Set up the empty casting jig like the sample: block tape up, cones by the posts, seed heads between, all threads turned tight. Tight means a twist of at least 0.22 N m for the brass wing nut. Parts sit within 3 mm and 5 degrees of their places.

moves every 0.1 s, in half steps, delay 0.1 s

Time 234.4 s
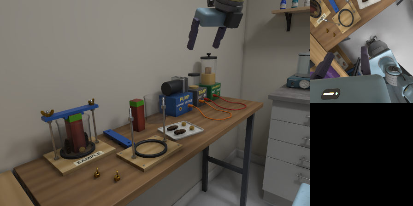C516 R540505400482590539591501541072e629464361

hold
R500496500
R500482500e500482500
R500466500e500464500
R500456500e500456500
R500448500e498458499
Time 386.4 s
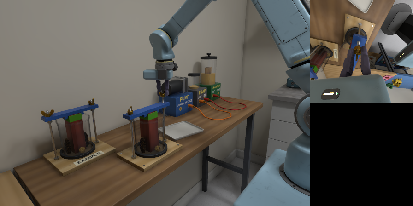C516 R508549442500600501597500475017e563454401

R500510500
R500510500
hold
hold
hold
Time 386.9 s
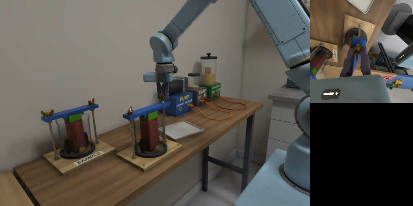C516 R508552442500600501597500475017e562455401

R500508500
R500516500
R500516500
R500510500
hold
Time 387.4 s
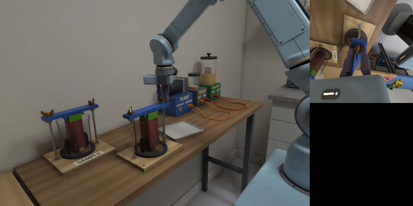C516 R508554442500600501597500475017e561455402

hold
R500506500500500500533
hold
hold
hold
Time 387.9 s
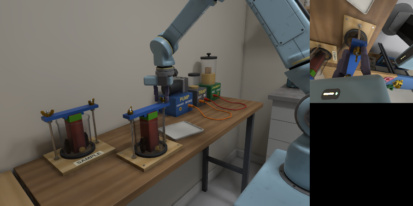C516 R508555442500600501597500475035e561456402

hold
hold
R502494497
R503486488
R497486479
R479492477
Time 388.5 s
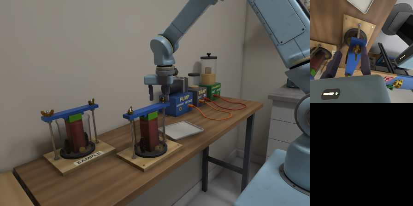C516 R508554442500600501597500475050e562455401

R465498487
R462500504
R468500520
R477500533
R492502538
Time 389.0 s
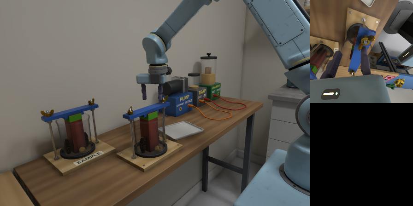C516 R501552440500600501597500475050e558457402

R514502537
R527500529
R537500517
R539500499
R536500481
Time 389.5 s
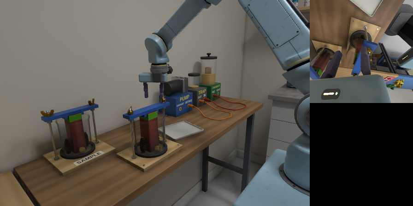C516 R504553448500600501597501475050e559458405

R523500467
R505500458
R487500461
R473500468
R463502483
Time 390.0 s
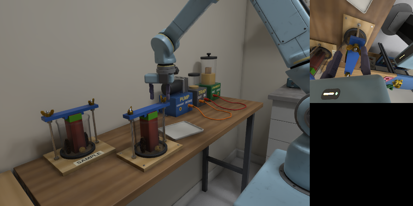C516 R509553441500600501597501475050e562454401

R460502503
R465500521
R477500533
R494500539
R513500539
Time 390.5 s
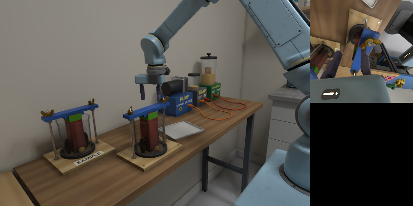C516 R499553442500600501597500475050e557458403

R528500530
R538500515
R538500496
R535500479
R523500467
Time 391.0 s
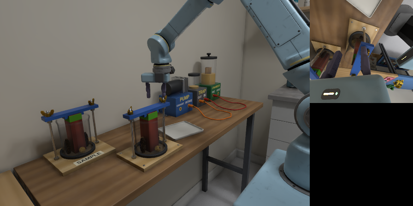C516 R506553447499600501597501475050e561457405

R505500458
R487502461
R473500468
R463500483
R460502503
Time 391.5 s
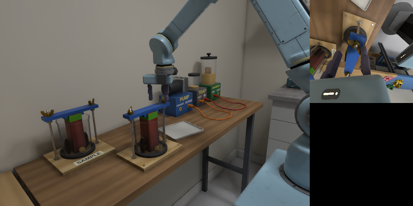C516 R506553439500600501597501475050e561454401

R467500522
R477500535
R496500540
R514502537
R528500527
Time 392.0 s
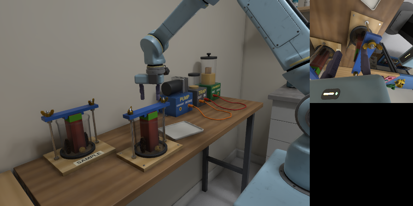C516 R500553444500600501597500475050e557459405

R536500514
R538500496
R535500479
R523500467
R503500459
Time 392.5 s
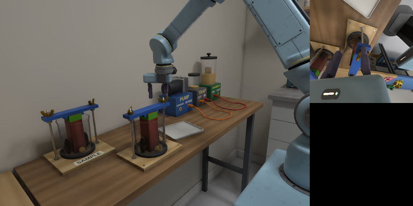C516 R508553446500600501597501475050e562456404

R486502463
R472500470
R462500485
R460502503
R468500520
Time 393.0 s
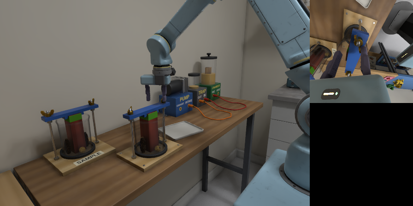C516 R504553438500600501597500475050e560455401

R478500534
R496500540e489512517
R514502537
R528500527
R538500515
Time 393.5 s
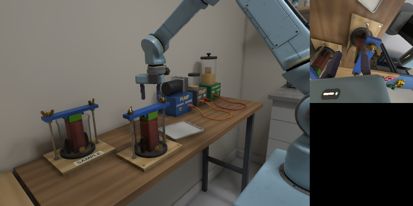C516 R500553446500600501597500475050e557459405

R538500496
R533500478
R522500466
R503500459
R494502465
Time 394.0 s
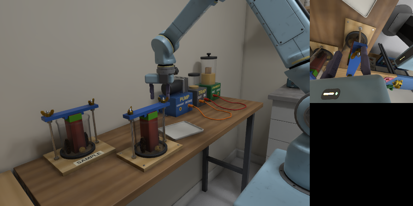C516 R509553444499600501597501475050e562455403

R494500480
hold
hold
hold
R489500495
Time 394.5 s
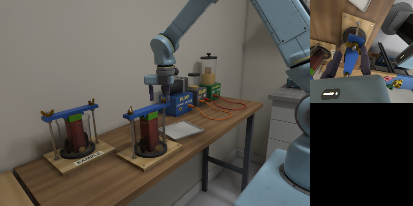C516 R508553440500600501597500475050e562454401

R478502493
R473502497
R475500503
R478500508
R477498509
